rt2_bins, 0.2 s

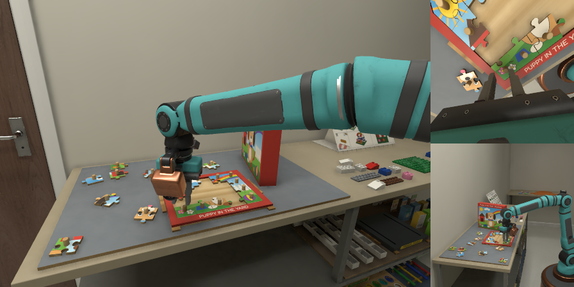R 476 519 59, 0 0 -100, -16 -99 0, 28. Camera -70 429 400, 95 0 -31, 0 -100 1

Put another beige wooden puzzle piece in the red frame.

0 127 159 128 128 128 126 189
